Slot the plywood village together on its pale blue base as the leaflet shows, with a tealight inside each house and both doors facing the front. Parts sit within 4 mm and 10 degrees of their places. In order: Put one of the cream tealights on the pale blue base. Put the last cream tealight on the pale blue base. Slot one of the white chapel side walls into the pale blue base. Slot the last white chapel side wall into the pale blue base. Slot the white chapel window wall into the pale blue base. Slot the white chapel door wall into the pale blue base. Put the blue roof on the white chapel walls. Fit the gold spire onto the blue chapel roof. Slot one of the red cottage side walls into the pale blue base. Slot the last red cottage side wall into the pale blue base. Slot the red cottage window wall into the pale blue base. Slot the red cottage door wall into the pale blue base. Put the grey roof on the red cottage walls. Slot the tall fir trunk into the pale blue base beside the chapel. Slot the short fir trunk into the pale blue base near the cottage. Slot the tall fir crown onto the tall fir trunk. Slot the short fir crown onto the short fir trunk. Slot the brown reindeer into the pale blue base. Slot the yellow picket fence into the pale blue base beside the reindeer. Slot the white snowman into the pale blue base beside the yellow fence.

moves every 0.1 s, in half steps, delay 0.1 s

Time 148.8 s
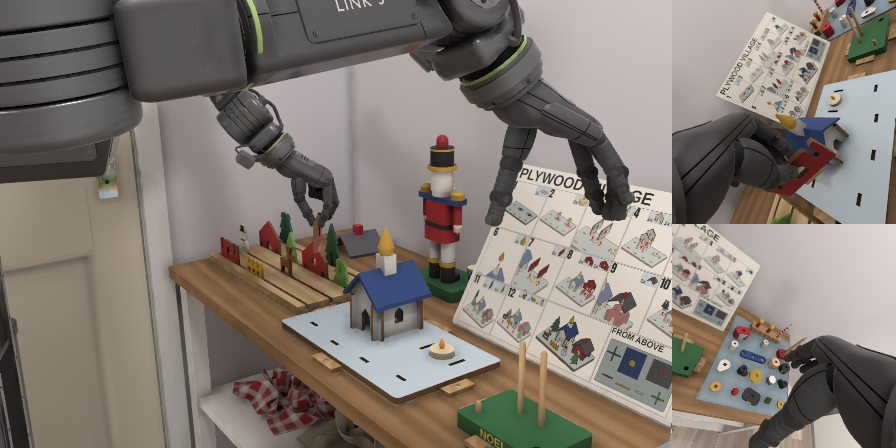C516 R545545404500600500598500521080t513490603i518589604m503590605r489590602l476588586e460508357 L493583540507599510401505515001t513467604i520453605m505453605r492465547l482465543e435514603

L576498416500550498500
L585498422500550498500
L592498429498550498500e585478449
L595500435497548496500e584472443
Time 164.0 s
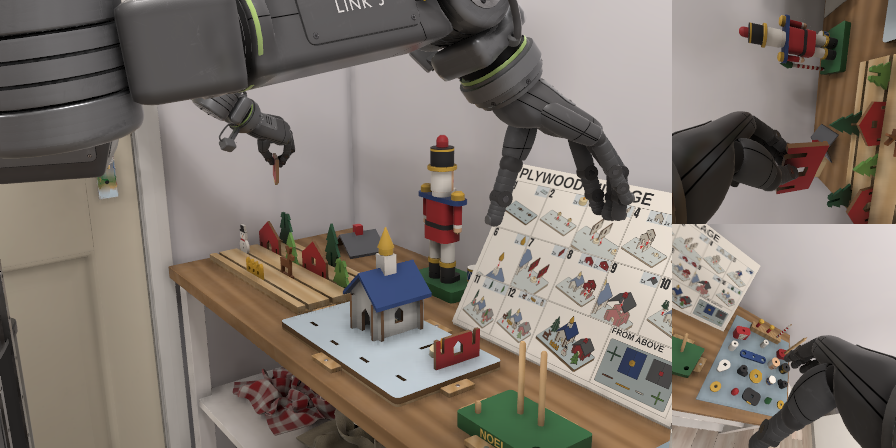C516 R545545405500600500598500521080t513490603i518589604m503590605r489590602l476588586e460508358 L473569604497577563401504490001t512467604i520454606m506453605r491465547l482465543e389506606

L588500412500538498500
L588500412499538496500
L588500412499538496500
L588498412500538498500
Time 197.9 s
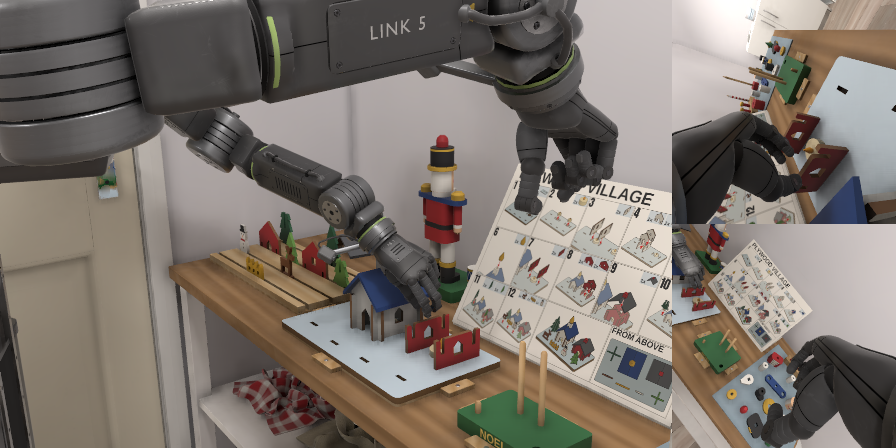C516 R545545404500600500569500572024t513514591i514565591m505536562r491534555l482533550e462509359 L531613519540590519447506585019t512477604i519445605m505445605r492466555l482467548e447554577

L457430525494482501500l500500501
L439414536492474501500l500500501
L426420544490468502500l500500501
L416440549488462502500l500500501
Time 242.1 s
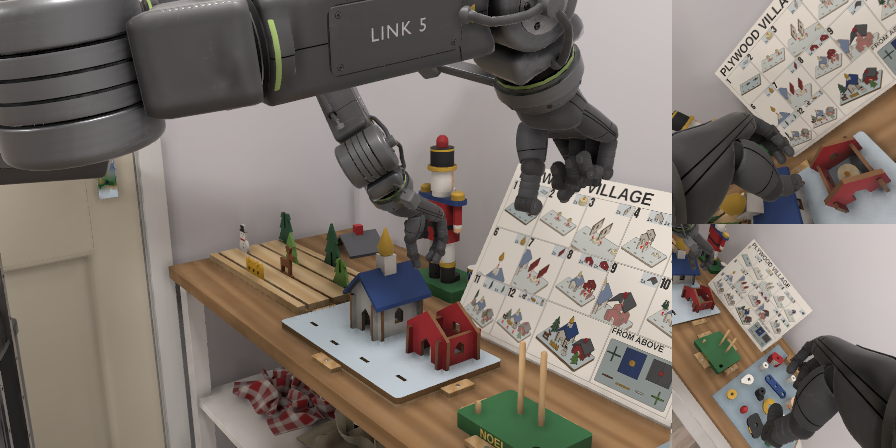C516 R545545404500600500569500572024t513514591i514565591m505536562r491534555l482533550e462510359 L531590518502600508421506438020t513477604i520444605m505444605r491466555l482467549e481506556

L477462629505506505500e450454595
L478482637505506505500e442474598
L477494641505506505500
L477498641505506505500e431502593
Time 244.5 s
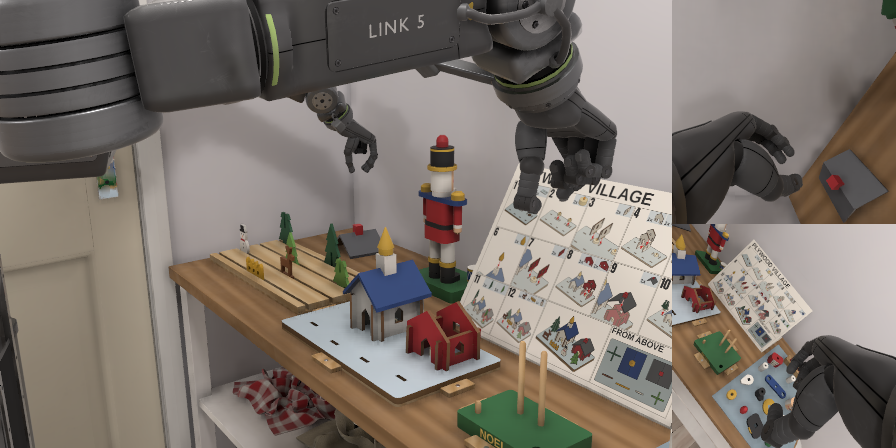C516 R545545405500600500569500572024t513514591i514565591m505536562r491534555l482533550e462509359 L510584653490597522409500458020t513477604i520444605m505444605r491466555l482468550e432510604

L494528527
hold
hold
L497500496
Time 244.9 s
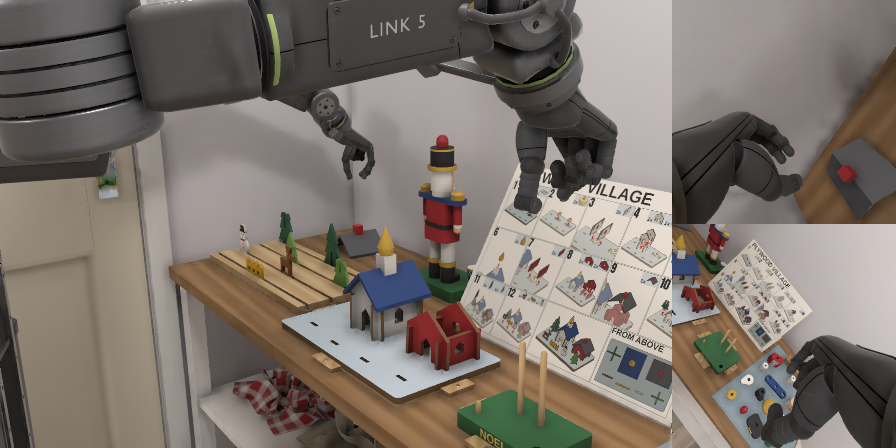C516 R545545405500600500569500572024t513514591i514565591m505536562r491534555l482533550e462509359 L509589660489597524409500459020t513477604i520444605m505444605r491466555l482468550e436515602

hold
hold
L500500498
R498508498e502510502 L498508498e504514499
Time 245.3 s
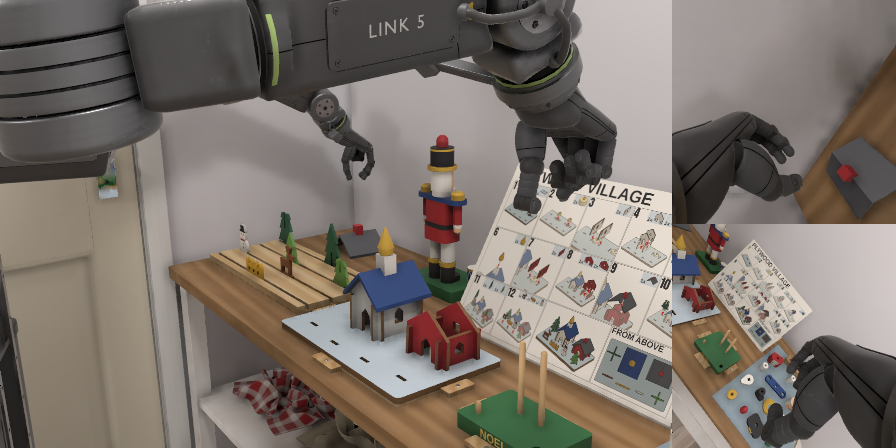C516 R545545405500600500569500572024t513514591i514565591m505536562r491534555l482533550e462509359 L509589660489597524409500460020t513477604i520444605m505444605r491466555l482468550e436515602

R498524498e502526502 L498524498e502530498
R498544498e502542502 L498542498e504546497
R498558500e502552502 L498558498e507558495
R498556500e502552502 L498556498e508556497
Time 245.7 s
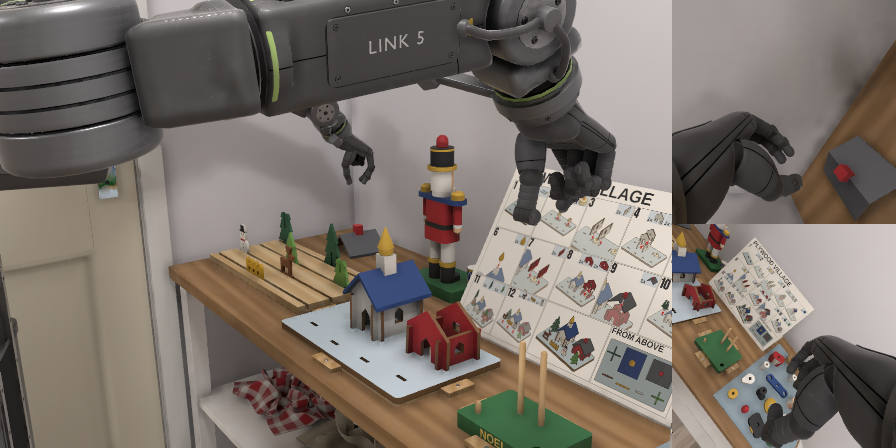C516 R545548405500600500569500572024t513514591i514565591m505536562r491534555l482533550e462512359 L509593660489597524409500460020t513477604i520444605m505444605r491466555l482468550e437519602

R498552500e502550502 L498552498e506552497
R498546498e502548502 L498544498e504548499
R498544498e502548502 L498542498e502548500
R498536498e504548501 L498534498e498542502
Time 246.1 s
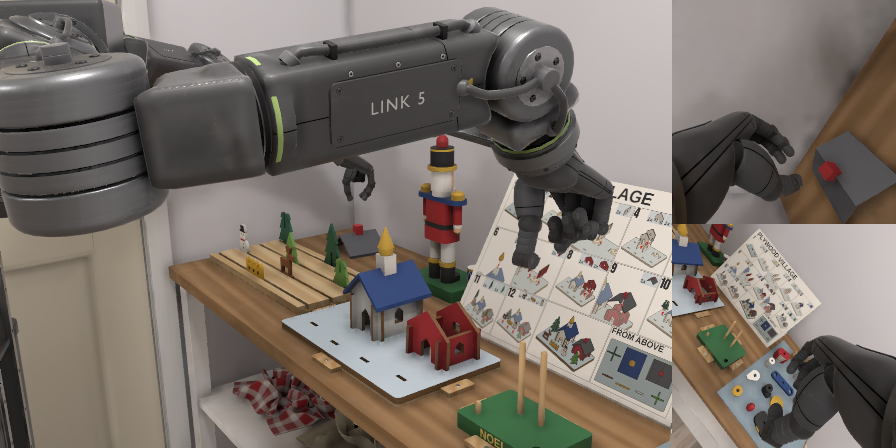C516 R545558405500600500569501572024t513514591i514565591m505536562r491534555l482533550e462521359 L509602660489597524409500460020t513477604i520444605m505444605r491466555l482468550e437528602

Re504536501 Le496530503
hold
hold
hold
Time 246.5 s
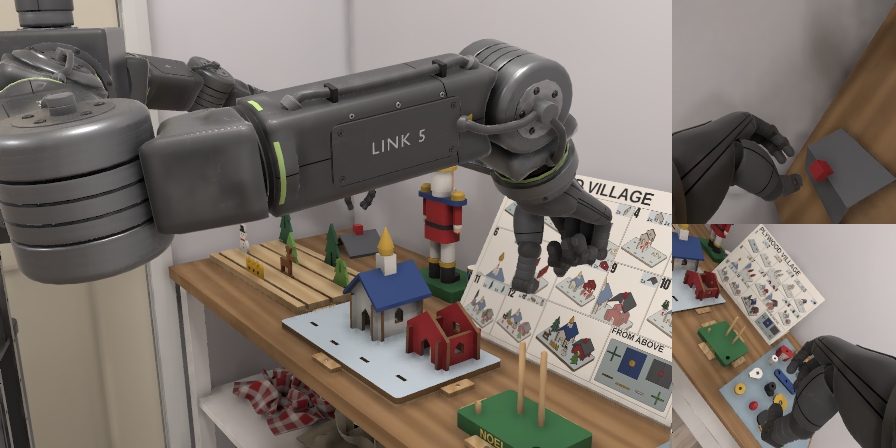C516 R545562405500600500569500572024t513514591i514565591m505536562r491534555l482533550e462527359 L509607660489597524409500460020t513477604i520444605m505444605r491466555l482468550e436533602

hold
L498500498
Lt500501500i500499500m500499500
L498506498t500506500i500494500m500494500
L498518498t500508500i500492500m500492500
L500532498
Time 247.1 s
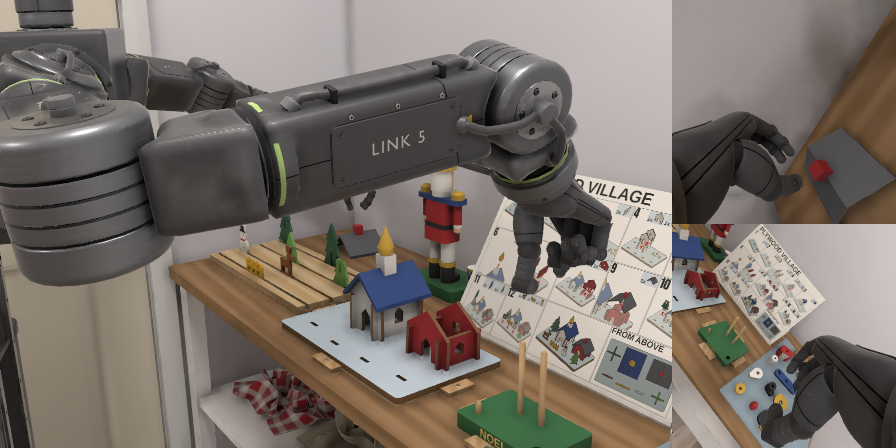C516 R545562405500600500569500572024t513514591i514565591m505536562r491534555l482533550e462527359 L509607660489597524409500460023t513478604i520443605m506443605r491466555l482468550e436534602

L500544498500498500500
L499540496
L497526496
L498510498500500498500
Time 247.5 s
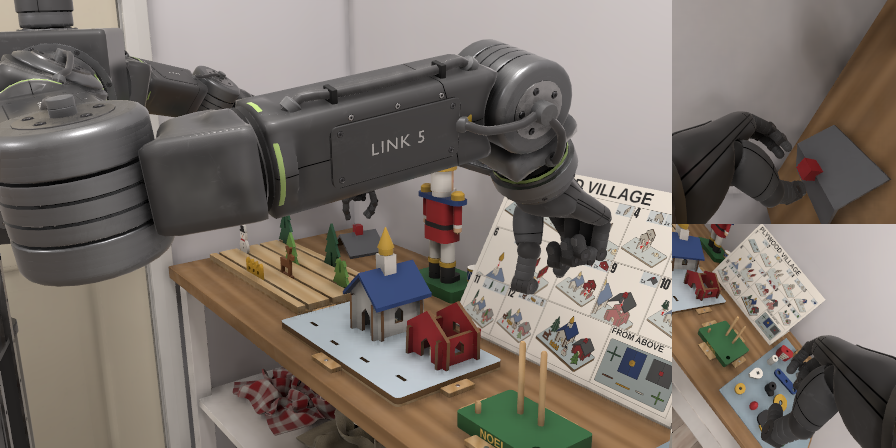C516 R545562405500600500569500572024t513514591i514565591m505536562r491534555l482533550e462527359 L509613660489597523409500459036t513485604i520436605m506436605r491466555l482468550e439538600

hold
L498498498
hold
L498502498
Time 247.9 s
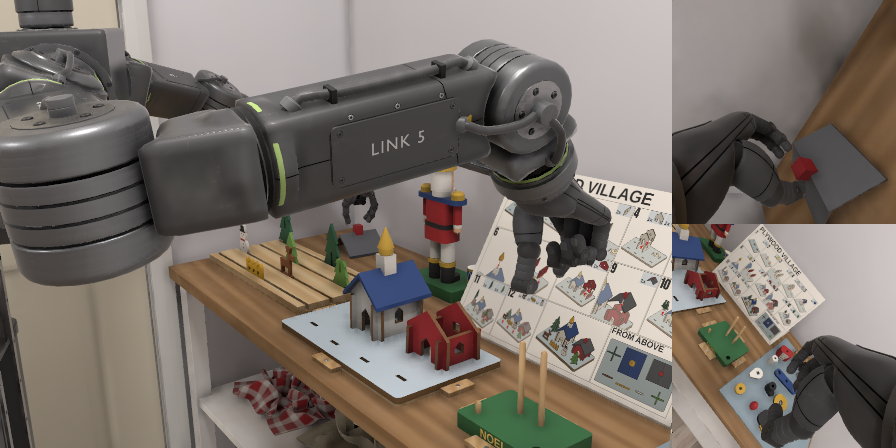C516 R545562405500600500569500572024t513514591i514565591m505536562r491534555l482533550e462527359 L509615659490597523409500459036t513485604i520436605m506436605r491466555l482468550e439539600

L498516498
L498530498
L497526496
hold
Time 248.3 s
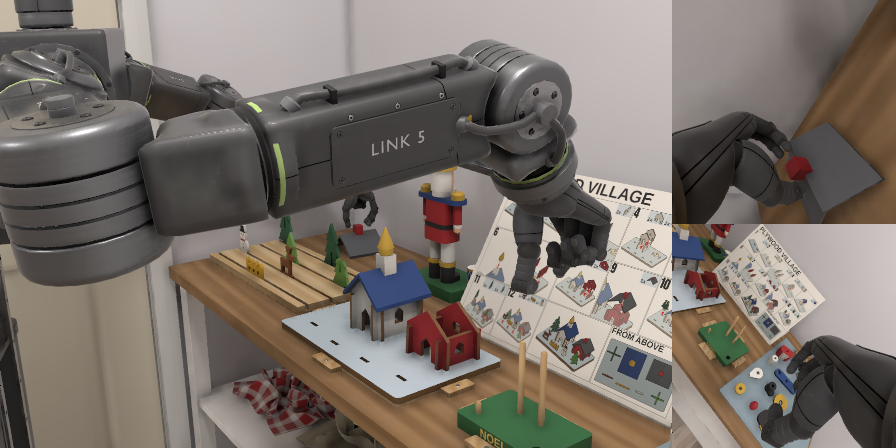C516 R545562405500600500569500572024t513514591i514565591m505536562r491534555l482533550e462527359 L509618659490597523409500459036t513485604i520436605m506436605r491466555l482468550e440541599

L500504498
L498500498
hold
Lt500499500m500501500
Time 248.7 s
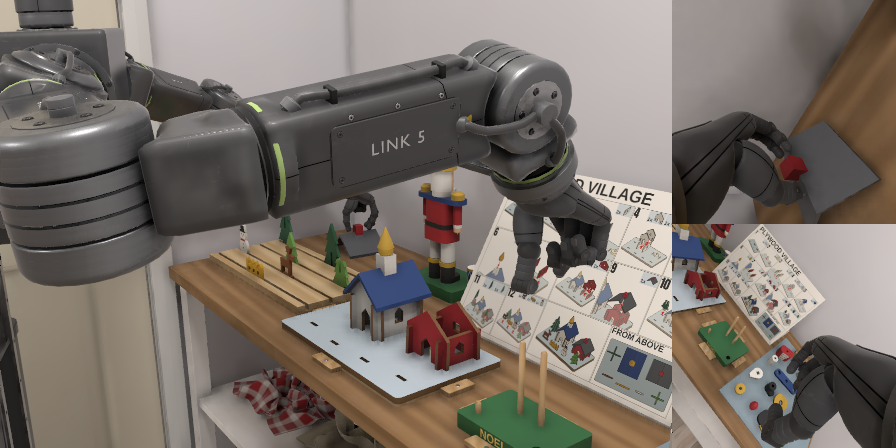C516 R545562405500600500569500572024t513514591i514565591m505536562r491534555l482533550e462527359 L509619659490597523409500459036t513485604i520436605m506436605r491466555l482468550e441543597

Lt500494500i500505500m500505500
hold
Lm500505500
Lt500496500i500505500m500506500
Lt500497500i500505500m500505500
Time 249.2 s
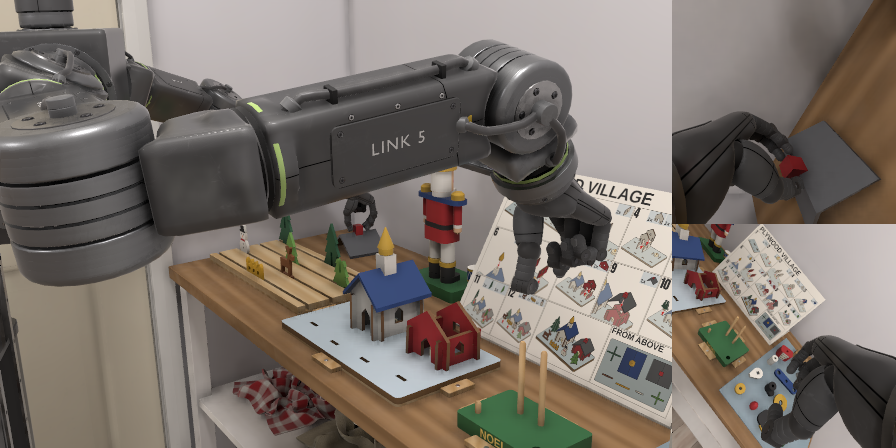C516 R545562405500600500569500572024t513514591i514565591m505536562r491534555l482533550e462527359 L509619659490597523409500459025t513479604i520441605m505442605r491466555l482468550e441543598

Lt500496500m500506500
Lt500496500i500505500m500506500
Lt500496500i500505500m500506500
Lt500501500i500505500m500501499
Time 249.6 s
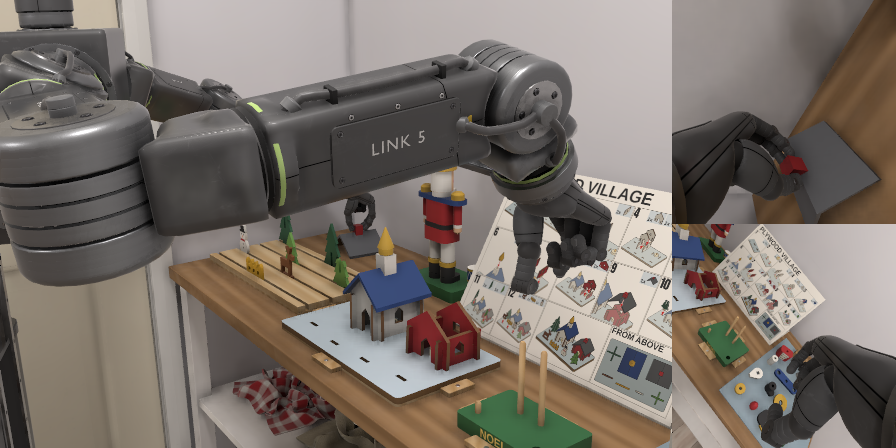C516 R545562405500600500569500572024t513514591i514565591m505536562r491534555l482533550e462527359 L509619659490597523409500459017t513476604i520446605m506447606r491466555l482468550e441543598

Lt500499500i500502500m500502499
Lt500493498i500501499m500504498
Lt501488497i500503499m499506498r500500498l501499498
Lt501485496i499504498m499506498
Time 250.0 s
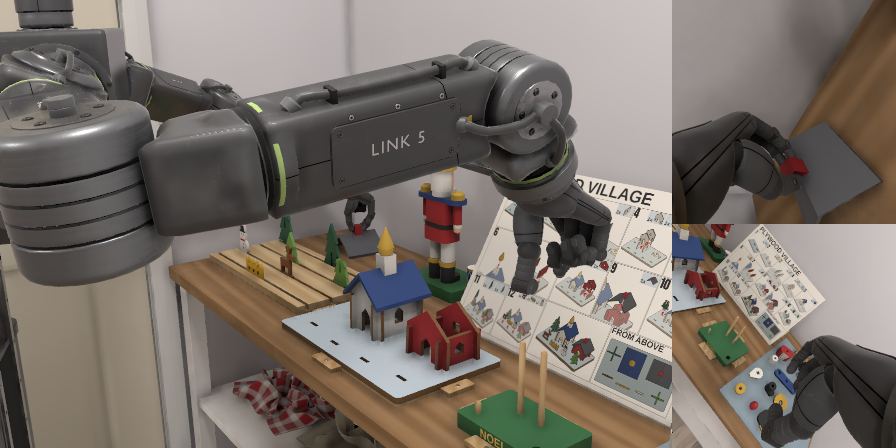C516 R545562405500600500569500572024t513514591i514565591m505536562r491534555l482533550e462527359 L509619659490597523409500459015t513477605i520449606m506449605r491466555l482468550e441543598

Li499505498r500500498
L498490498m500507497r500500498l500500498
L498480498t501488496i499506498r500500498
L498466498r500500498l500500498
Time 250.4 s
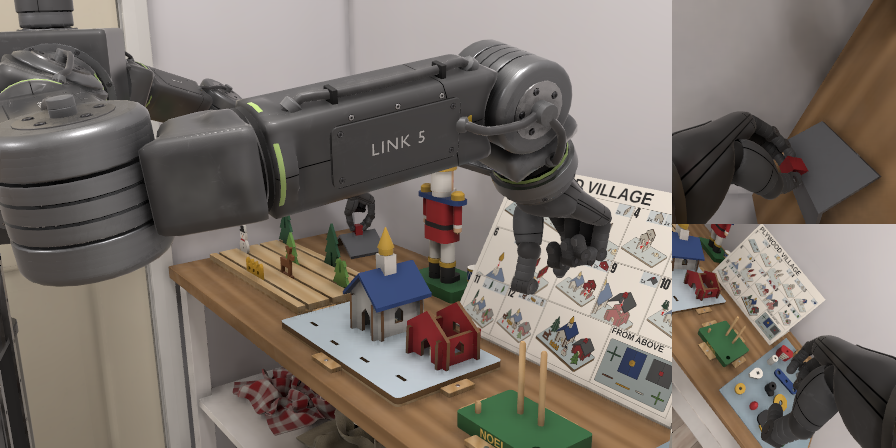C516 R545562405500600500569500572024t513514591i514565591m505536562r491534555l482533550e462527359 L509619659490597523409500459013t513475604i520448605m505449606r491466553l482467548e441542598

L498454498500500500500
L496458499r500500498l501499498
hold
hold
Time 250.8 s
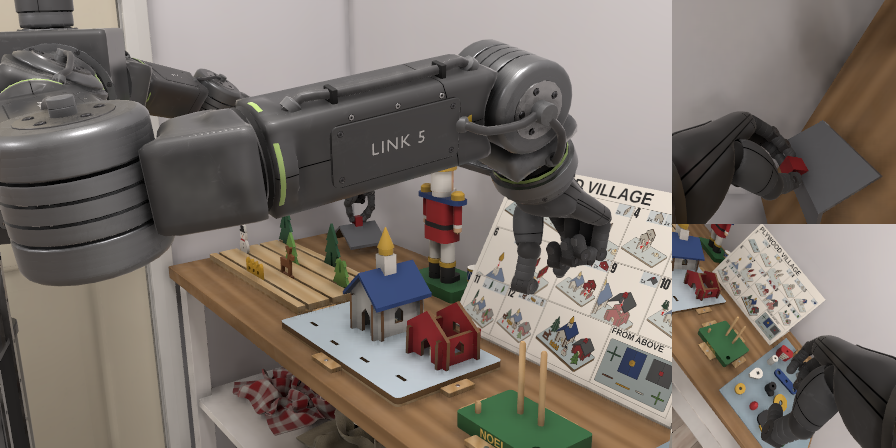C516 R545562405500600500569500572024t513514591i514565591m505536562r491534555l482533550e462527359 L509613659490597524409500459013t513475604i520449605m506449605r492466550l482466545e438537601

L498494498r500499498l500500498
hold
hold
L497468480e488464514
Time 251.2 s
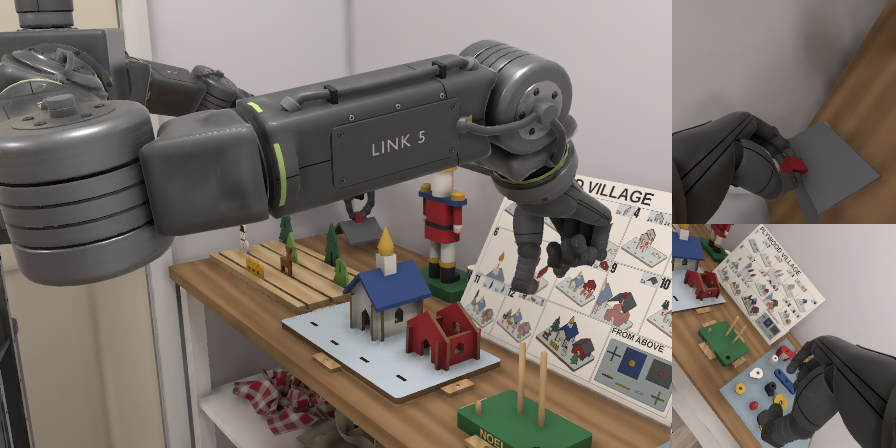C516 R545562405500600500569500572024t513514591i514565591m505536562r491534555l482533550e462527359 L509612659490597523409500459013t513475604i520449605m506449605r492465548l482466544e438537601

L497440464r500499499l500499499
L494412446
L492398436
L493388430500498500500
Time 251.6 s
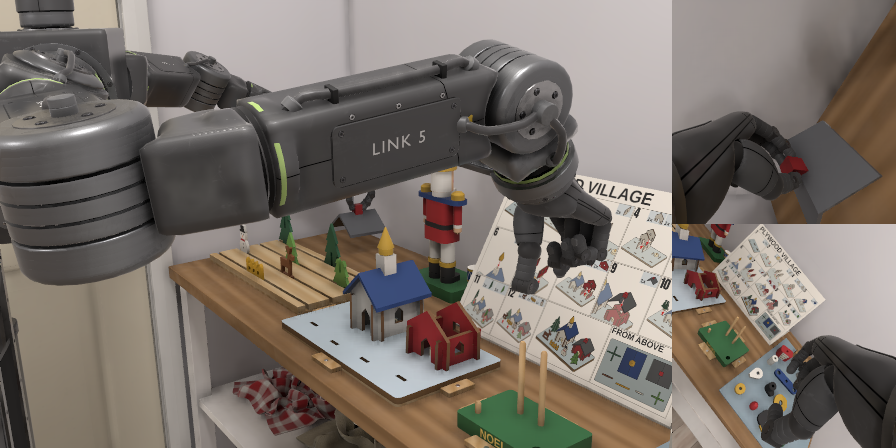C516 R545562405500600500569500572024t513514591i514565591m505536562r491534555l482533550e462527359 L509604655490597524409500459013t513475604i520449605m506449605r492465548l482465543e433529604

L495384430
L495382430
L495384430
L495386426e470472505
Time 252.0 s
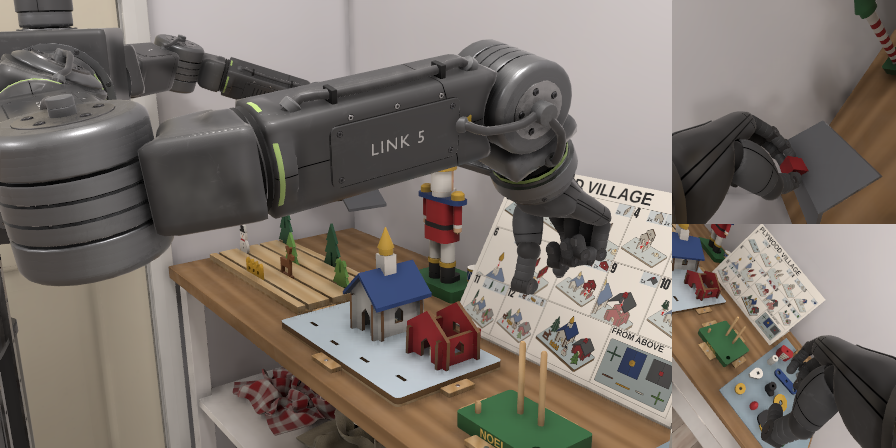C516 R545562405500600500569500572024t513514591i514565591m505536562r491534555l482533550e462527359 L509586644490597524409501458013t513475604i520449605m506449605r492464547l482465543e422521607

L494392420500498502500e476472502
L494408408e486476500
L494428394e494480499
L494454380500498500500
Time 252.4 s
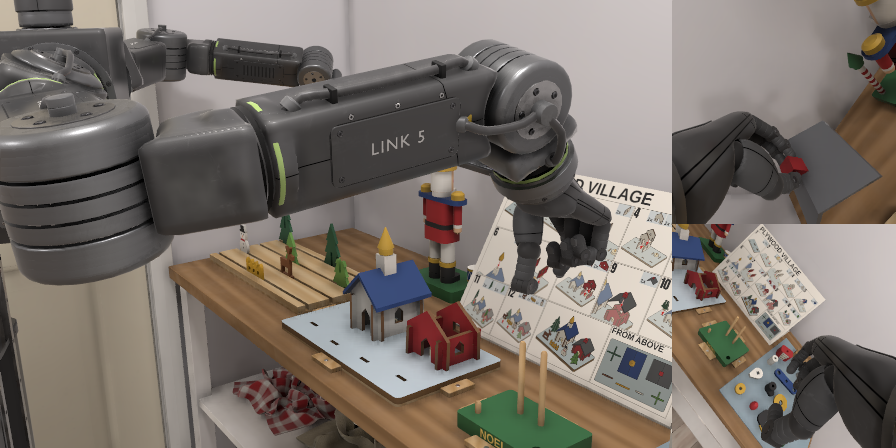C516 R545562405500600500569500572024t513514591i514565591m505536562r491534555l482533550e462527359 L508569631489596524409501458013t513475604i520449605m506449605r492464547l482465543e417517608

L493474372
L492488368500496500500
L492494368
L496498367
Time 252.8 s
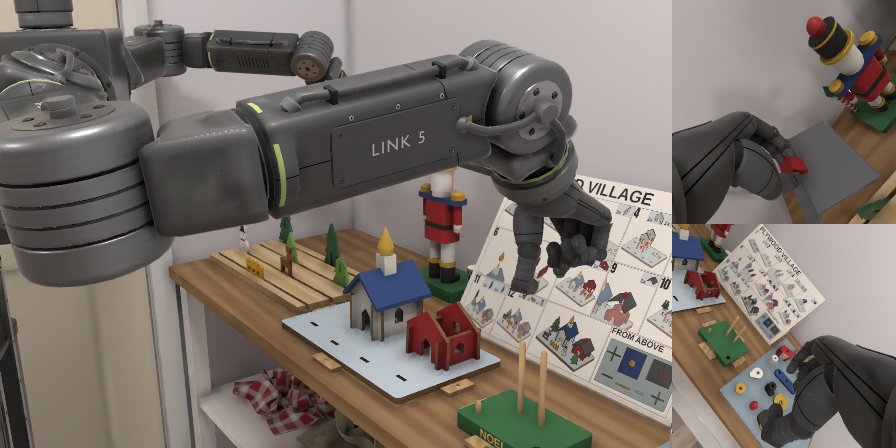C516 R545562405500600500569500572024t513514591i514565591m505536562r491534555l482533550e462527359 L508563611489596524410501456013t513475604i520449605m506449605r492464547l482465543e417515607

L502500364498498502500e564466482
L510500365e582444469
L516500366500498502500e594424455
L525500369500498502500e606412437
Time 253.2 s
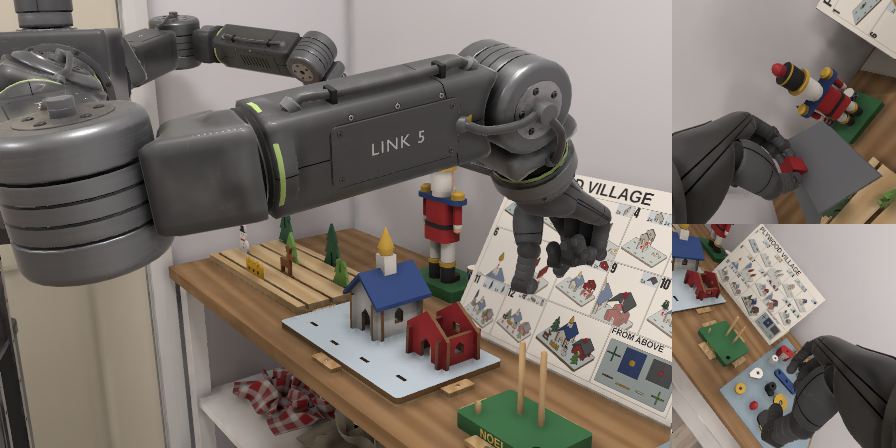C516 R545562405500600500569500572024t513514591i514565591m505536562r491534555l482533550e462527359 L509563585489596524411501455013t513475604i520449605m506449605r492464547l482465543e431507603

L531498374500496500500e608412423
L538498377500496500500e609418409
L542498378e606426397
L546498380500498500500e601444392
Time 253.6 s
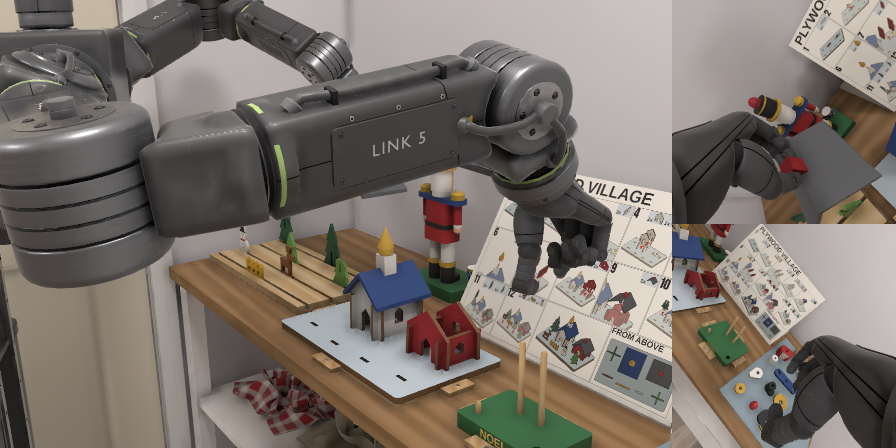C516 R545562404500600500569500572024t513514591i514565591m505536562r491534555l482533550e462527359 L515563564488596525412501453013t513475604i520449605m506449605r492464547l482465543e449493589

L548498379500498500500e594472397
L549502383e586496402
L548508388500498500500e579510407
L541520399e572520412
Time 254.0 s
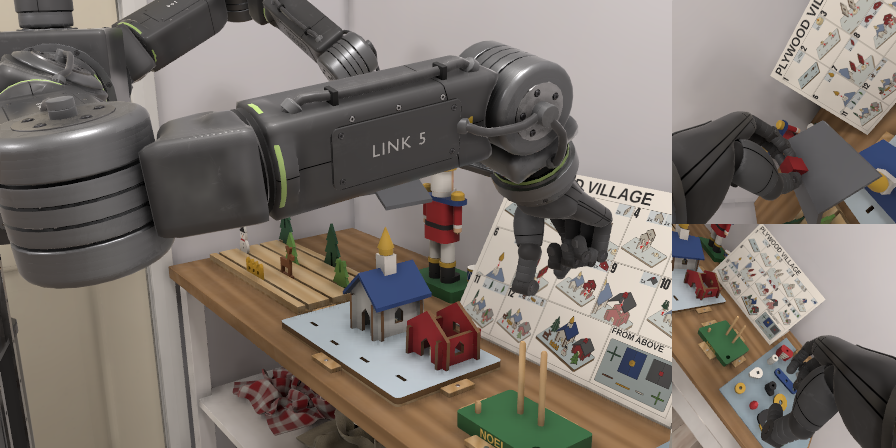C516 R545562404500600500569500572024t513514591i514565591m505536562r491534555l482533550e462527359 L523563547487596525412501452013t513475604i520449605m506449605r492464547l482465543e460489577

L535532412500498498500e561526422
L528544429e551532434
L522552444e542536445
L516554457
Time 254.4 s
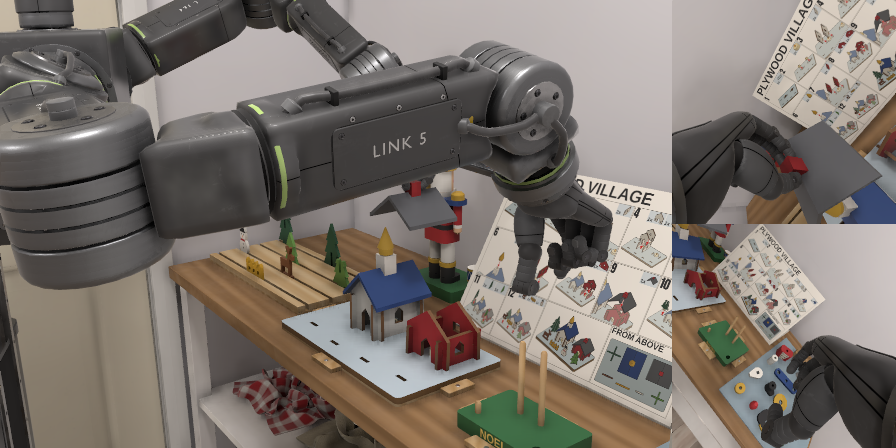C516 R545562404500600500569500572024t513514591i514565591m505536562r491534555l482533550e462527359 L530567531487596525413501451013t513475604i520449605m506449605r492464547l482465543e471493563

L513554466
L511554468
L512556470
L510556470498498500500t500488497m499506498
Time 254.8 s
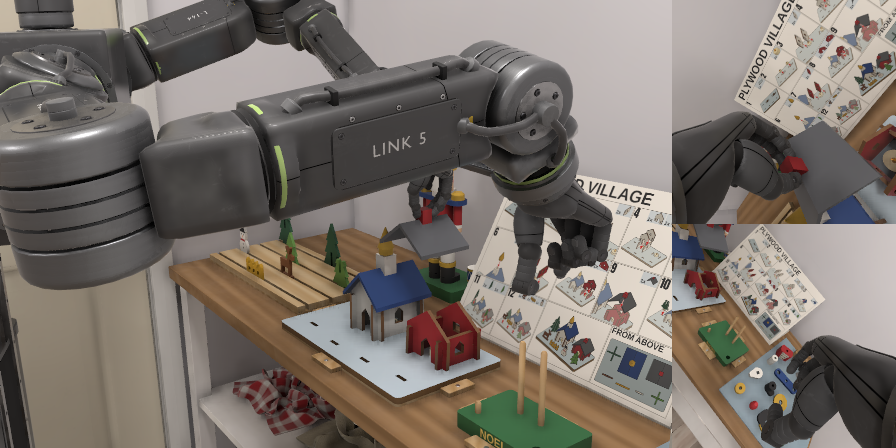C516 R545562404500600500569500572024t513514591i514565591m505536562r491534555l482533550e462527359 L533577524487596525413501451013t513475604i520449605m506449605r492464547l482465543e477499556

L512556470
L510554470e520540461
L510554470
L510554470
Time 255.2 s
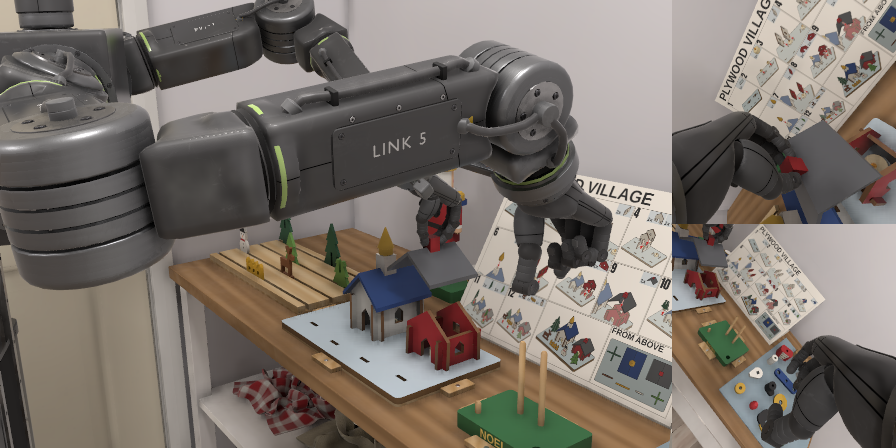C516 R545562404500600500569500572024t513514591i514565591m505536562r491534555l482533550e462527359 L535586519486596524413500450013t513475604i520449605m505449606r492464547l482465543e481506550

L510554470
L512552472
L510548474502500498500
L506534483
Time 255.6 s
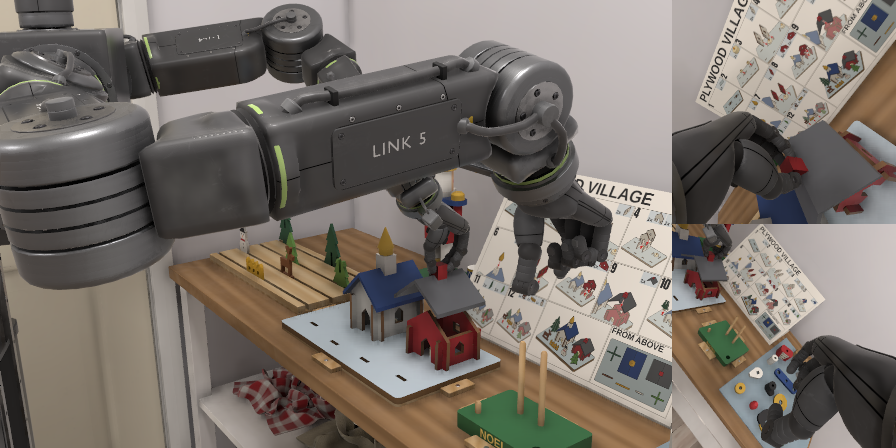C516 R545562404500600500569500572024t513514591i514565591m505536562r491534555l482533550e462527359 L537596514486596524413500450013t512475604i520449605m505449606r492464547l482465543e483514544

L501518492
hold
hold
hold
